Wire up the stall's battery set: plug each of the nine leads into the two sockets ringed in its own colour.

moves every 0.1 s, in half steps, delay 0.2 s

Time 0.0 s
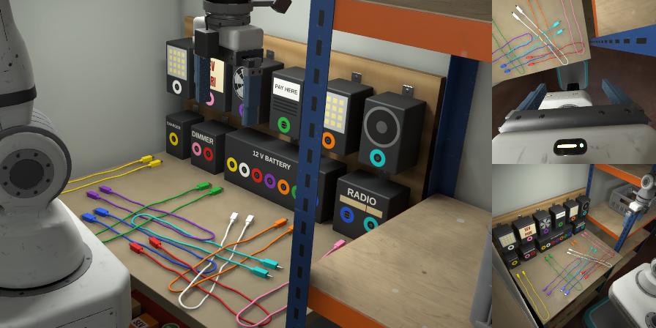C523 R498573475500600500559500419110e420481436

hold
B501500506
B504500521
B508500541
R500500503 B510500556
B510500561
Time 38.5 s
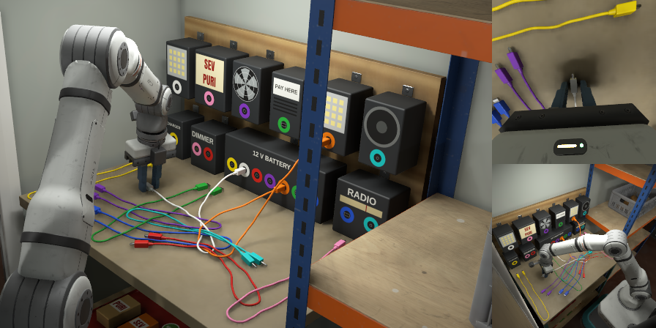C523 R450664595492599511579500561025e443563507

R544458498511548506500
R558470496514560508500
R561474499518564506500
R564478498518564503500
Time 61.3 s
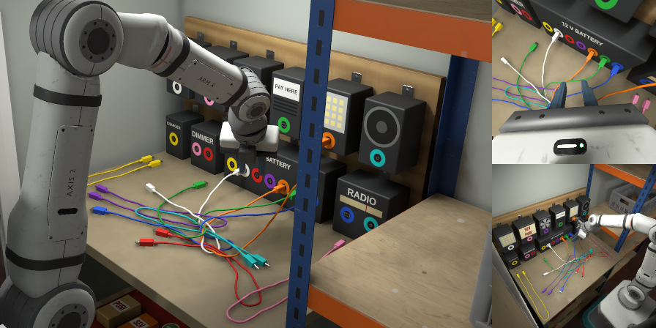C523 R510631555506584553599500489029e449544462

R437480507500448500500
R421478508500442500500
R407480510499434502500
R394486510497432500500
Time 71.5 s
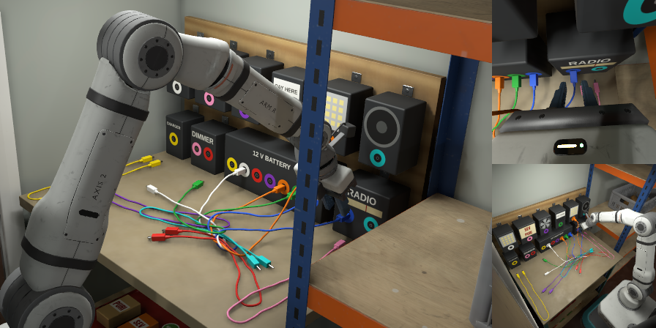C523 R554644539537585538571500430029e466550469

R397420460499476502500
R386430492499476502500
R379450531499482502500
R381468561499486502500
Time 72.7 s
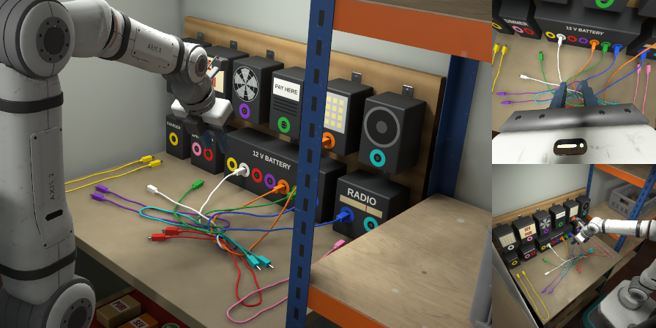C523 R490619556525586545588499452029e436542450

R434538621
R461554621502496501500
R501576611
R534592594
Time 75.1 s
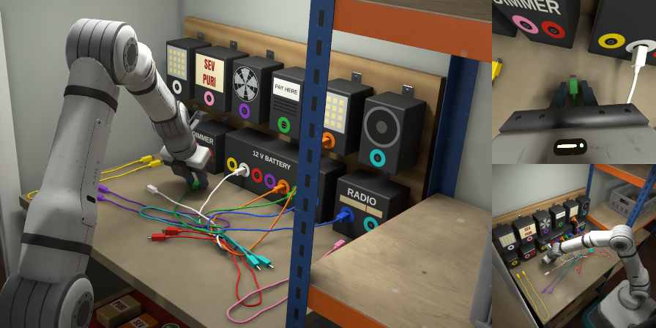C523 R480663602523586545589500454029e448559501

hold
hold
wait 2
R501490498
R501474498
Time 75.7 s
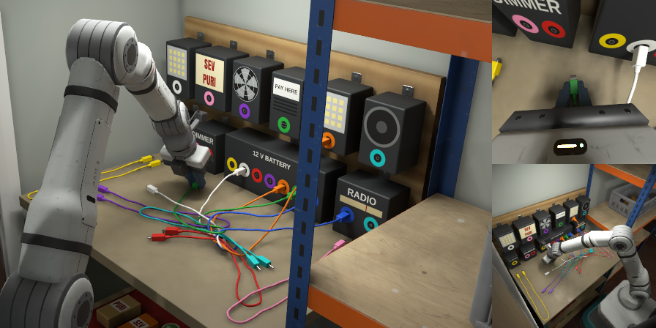C523 R479663602523587544589500454015e448560502

R500454500
R499448502
R499458502
R500472500
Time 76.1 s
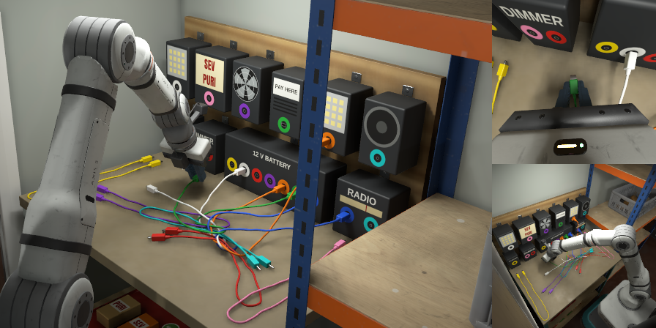C523 R480657602523587544589500454015e447558499

hold
hold
hold
R508476493
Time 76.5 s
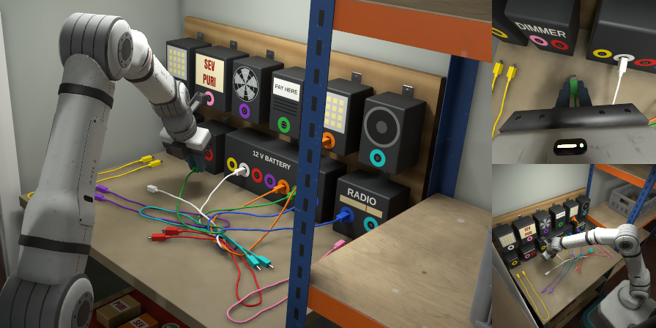C523 R480653602523587544589500454015e447556497

R515448484501502498500
R532422464503506500500
R547416448500512500500
R562420434500516500500
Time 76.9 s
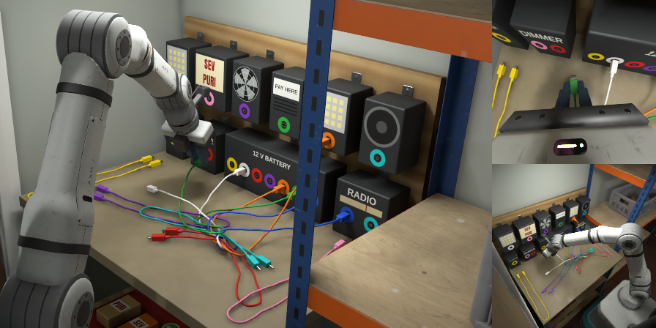C523 R482646600524586544588499453015e447555494

R570426427500518500500
R575432421500520500500
R575432421501520498500
R573434423501520498500
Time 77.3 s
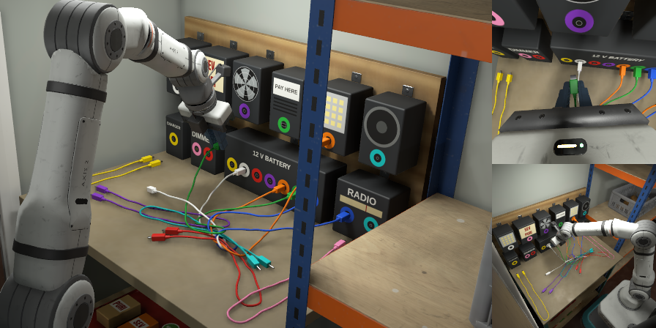C523 R495630586528586542583500444015e447549481

R576438429501520498500
R579452459500518500500
R578472493500512500500
R564492521498506499500
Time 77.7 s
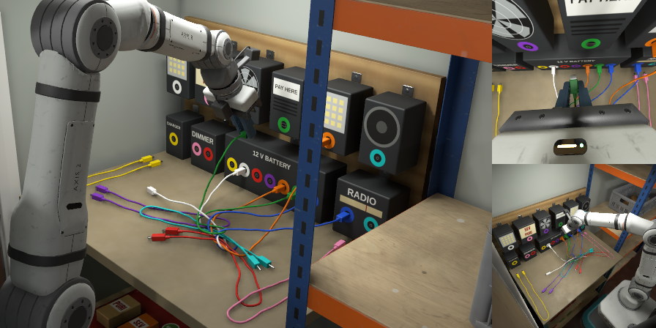C523 R510617571534586539574501433015e446545469

R545502527
R523502520
hold
hold
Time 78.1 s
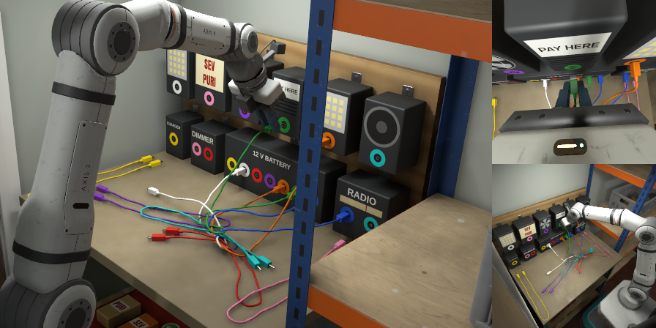C523 R522615574536586537571500430015e452548474

R498500499
R500500500
R505500504
R510498510
R513498512
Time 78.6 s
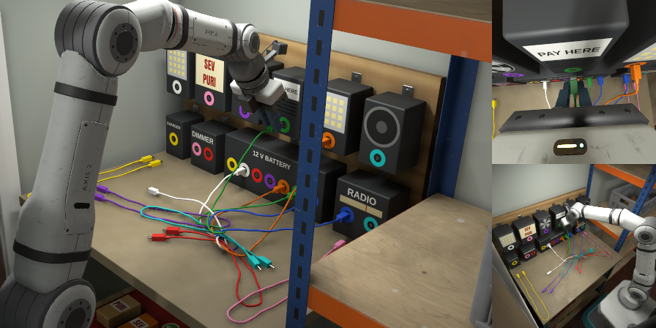C523 R522615575536586537571500430015e452548475

R512498511502502501500
R510500510
R512498511
R515498514
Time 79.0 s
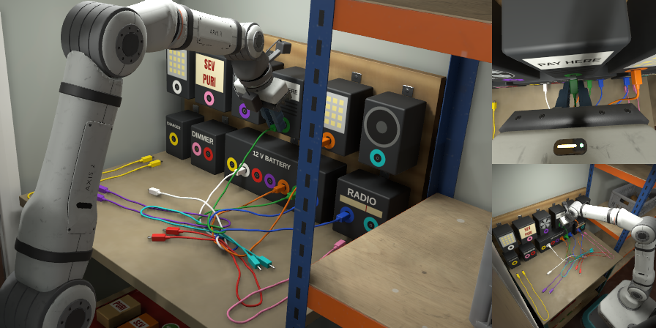C523 R524615577536586536571500429015e454549478

R518498516
hold
hold
R510498510502500497500
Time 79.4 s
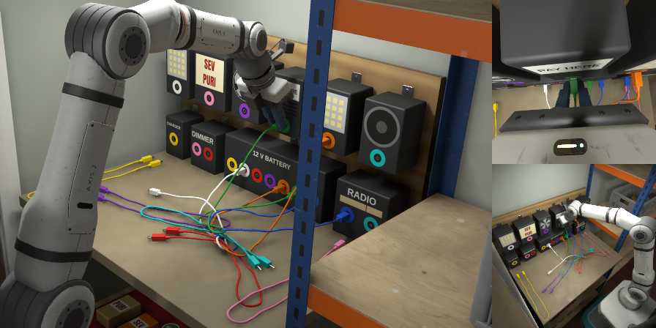C523 R525615577535587536571501429015e456550479

hold
hold
R505498504
R498498499502500497514
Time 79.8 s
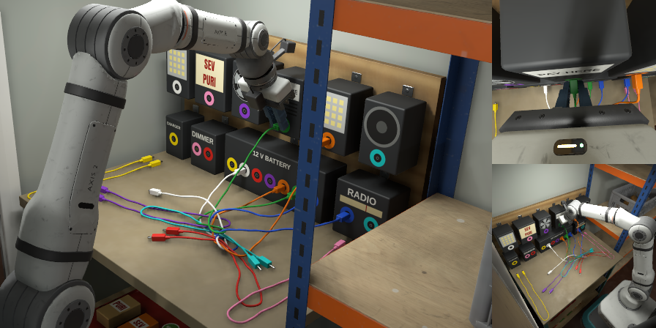C523 R526615578535587535571501429015e456550480

R497498498502500497500
hold
hold
R497498498
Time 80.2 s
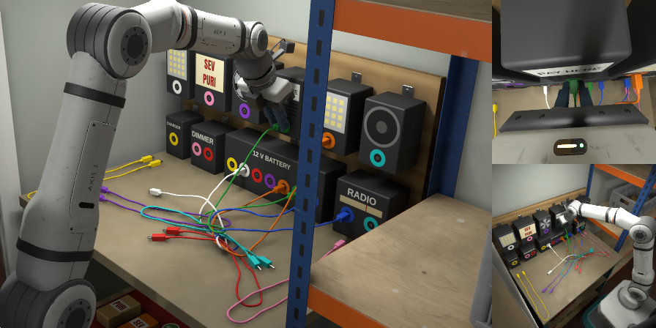C523 R526615578535586536571501429022e455550479

R487480488
R472462471
R445468446
R422490431
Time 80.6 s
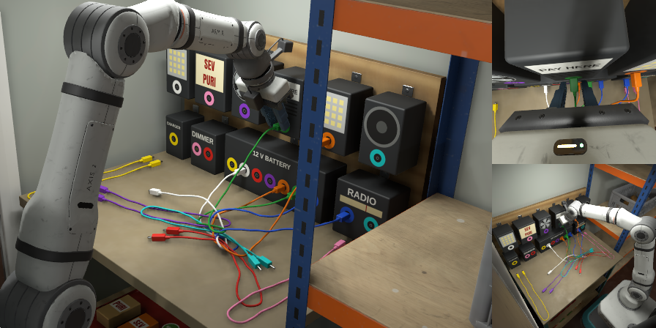C523 R524614577536586536571500429029e454549477

R399514454
R392530496500502500500
R399542547499504502500
R414542578499504502500
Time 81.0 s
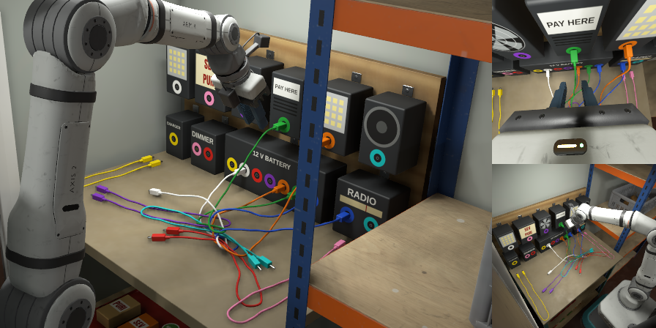C523 R510610566536585537571501429029e444544464

R420544595499504502500
R424544598500504500497
R424542598
R424542598500502500500
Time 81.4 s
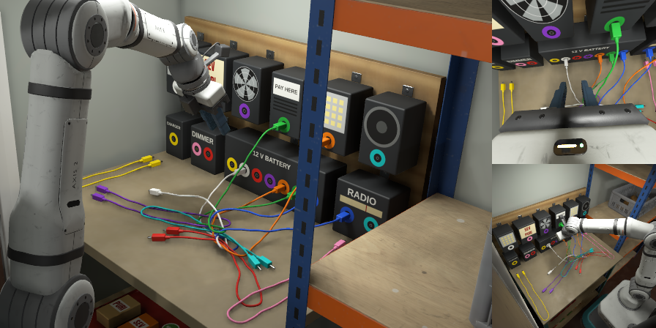C523 R491619579537586535569500427029e442546472

R424542598500502500500
R425542596500504500500
R425542596
R424544598502504501500
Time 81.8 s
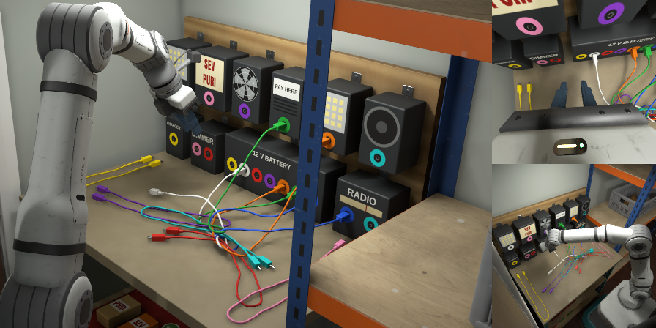C523 R475628599538586534567500426026e440552491

R425544596
R428548591500502500500
R442560574500502500500
R455574556
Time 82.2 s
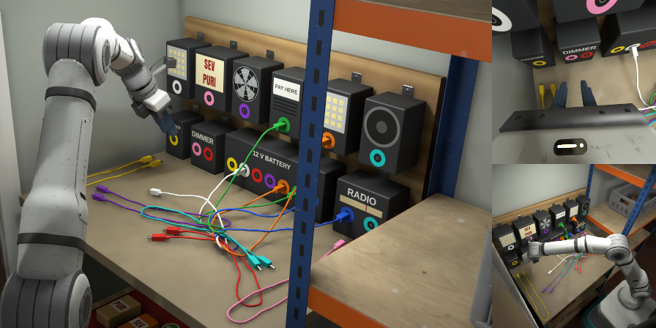C523 R459637619539586533565500424026e435564509

R474570531
R490556513
R499532502502500501500
hold
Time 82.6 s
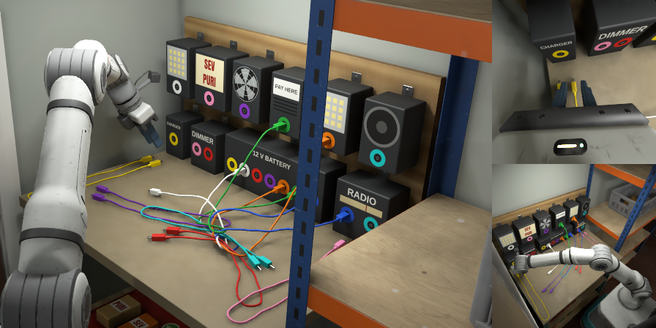C523 R449651631539586532564499423026e431577522

hold
hold
hold
R500500500500500500492
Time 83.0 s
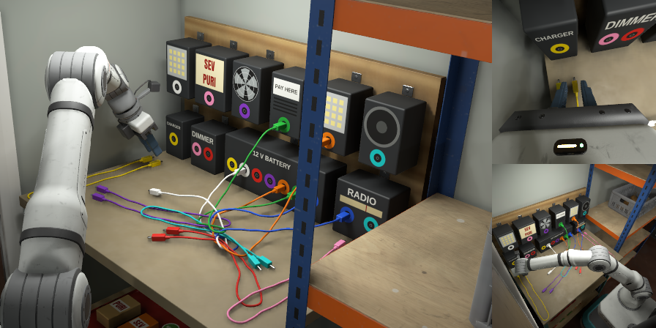C523 R449655631539586532564500423026e431578523

R500504500500498500500
R500508500
R501512498500496500500
R501512498500496500500
R501512498500496500500
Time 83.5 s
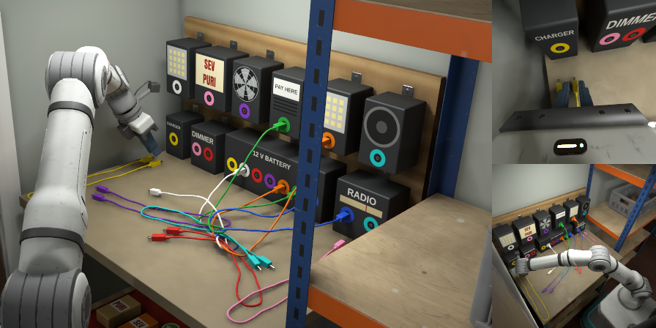C523 R449656632538586533564500423018e431578523

R500510500500496500500
R501512498500496500500
R501512498
R500512500500498500500
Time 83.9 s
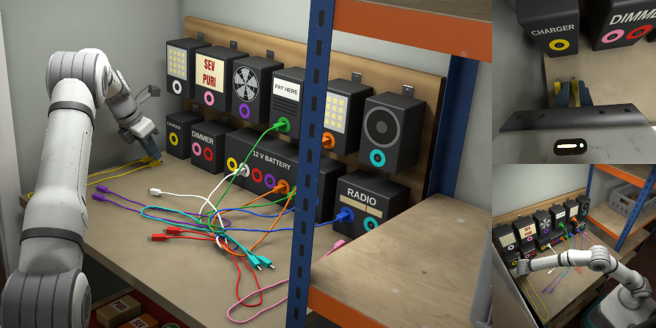C523 R449658631537586534567500425018e431578523

R500512500
R500510500
R500510500
hold
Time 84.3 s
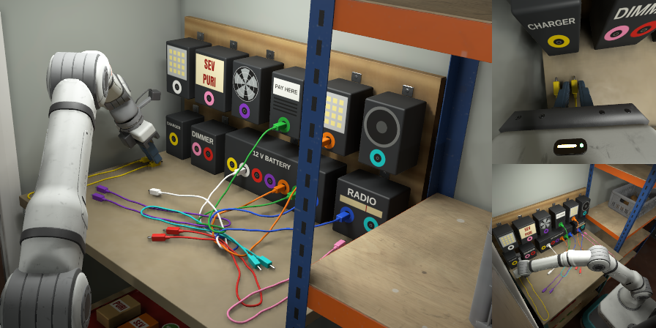C523 R449661631537586534568500426018e431578524

hold
hold
hold
R500500500500500500482
hold
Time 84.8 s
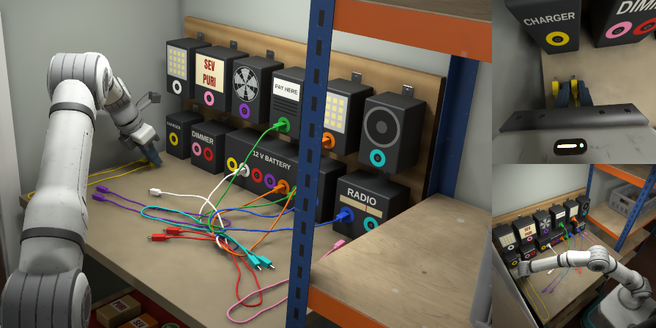C523 R449662631537586534568500426018e431579524

hold
hold
hold
R500490500
R500478500
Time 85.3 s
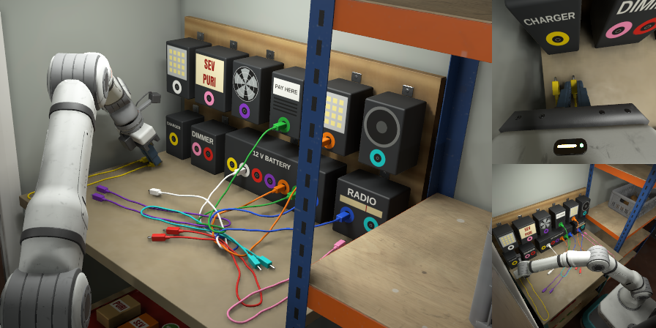C523 R449662631537586534568500426012e431579524

R500462500
R500450497
R500452497
R500466500
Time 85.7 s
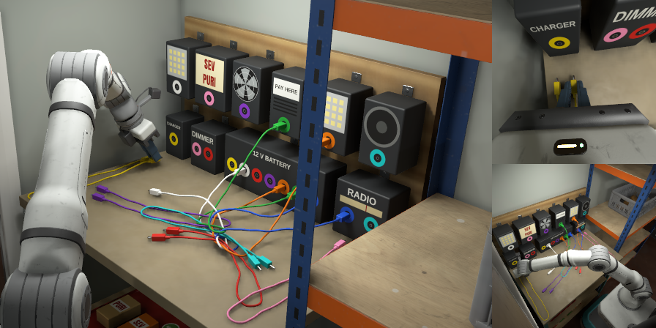C523 R450658631537586534568500426011e431578523

R500484503
R500494500
hold
hold
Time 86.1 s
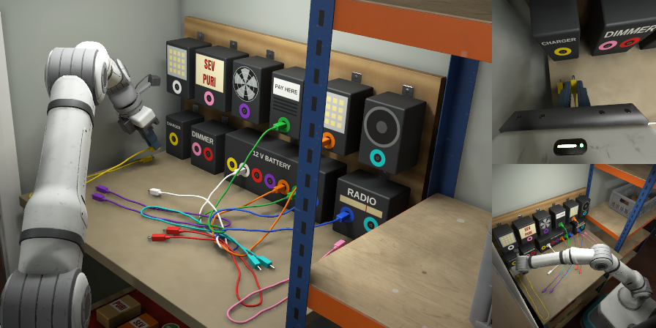C523 R449651631537586534568500427011e431576522

R501496498
R512472491
R526448479
R555442454
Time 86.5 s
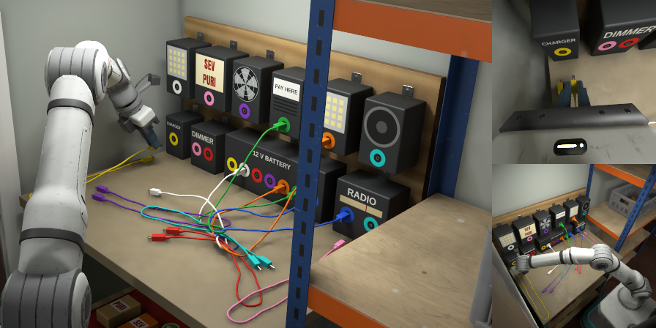C523 R450650631537586534568500426011e431576521

R582454431499498502500
R603474417499496502500
R608490411
R608500411500496500500
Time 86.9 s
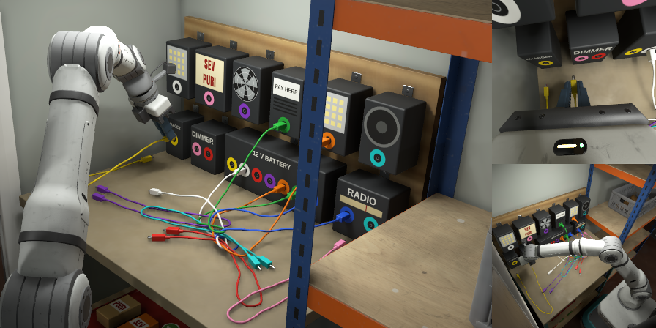C523 R463640621536587535569501427011e436567512

R607504415
R594522438500498500500
R578542466
R552554494
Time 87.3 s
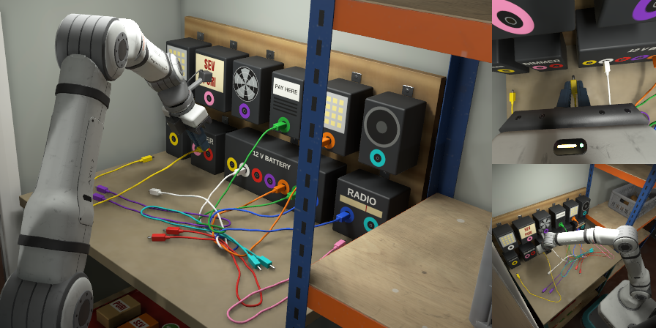C523 R485640603535587536570501429011e445557498

R530550510
R512530511
hold
R500498500500498500500
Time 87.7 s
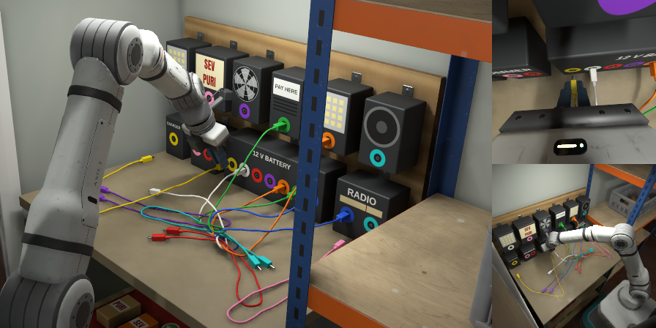C523 R494651602535587535570501429011e450559500

hold
hold
R505498504
R508498509499500502500
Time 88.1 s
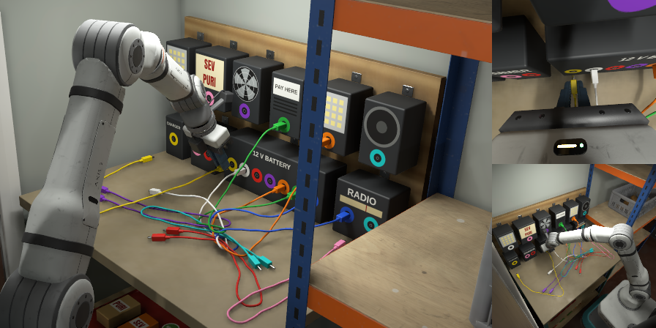C523 R495651603535587536571501430011e450560501

R510500513
R510500513
R512500511
R515498514
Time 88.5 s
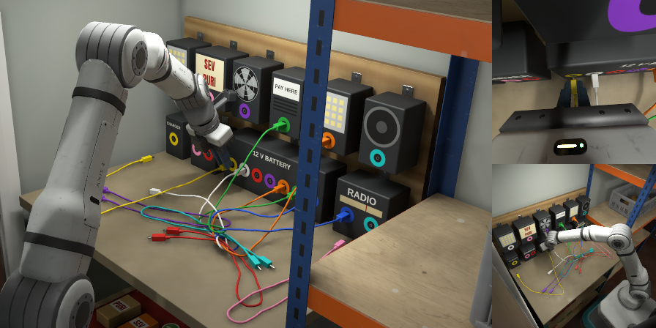C523 R496651604534587535571501430011e451561502

R515500516
R517500518
R514500515
hold
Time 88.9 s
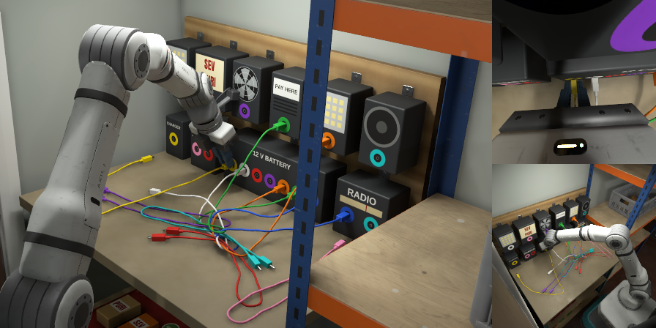C523 R498651606533588534571500429011e453562504

hold
R504500505
R498500499504498498514
R497500498
hold
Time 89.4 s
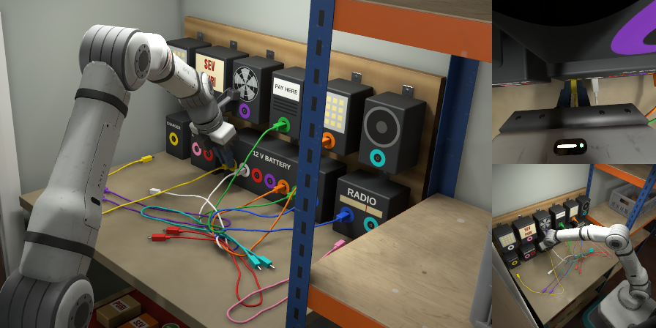C523 R498651606533588534571500429011e453562504

R498500499501500498500
R498496499
R487474488
R471450478
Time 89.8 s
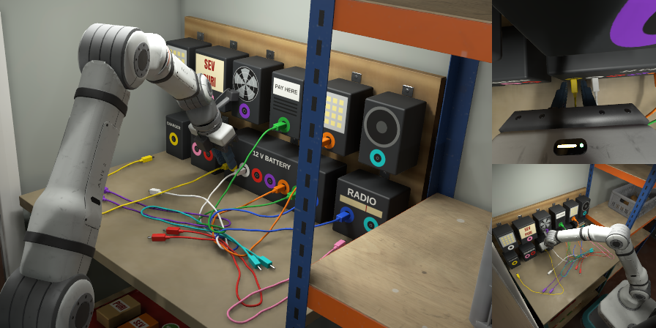C523 R497651605534587535571501430025e452562503

R437444477
R406458492502500501500
R391478531
R393492569503500502500
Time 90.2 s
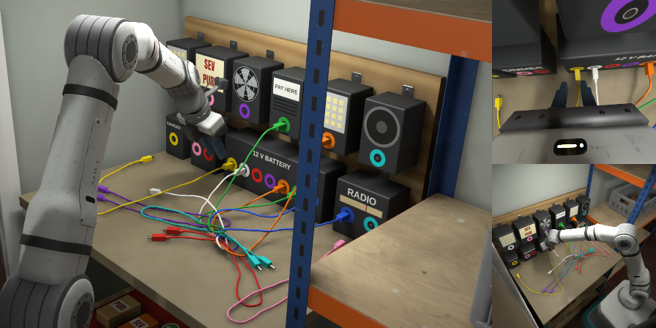C523 R488642602534587536571501430025e448557498

R398504596503500502500
R400506600503500502500
R398506598503500502500
R399510597505500504500
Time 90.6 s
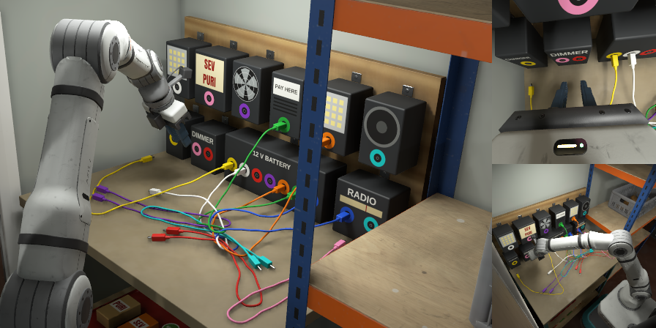C523 R467641616533587537571503430025e440560504

R409528587
R429548571503500502500
R456562545
R481558518
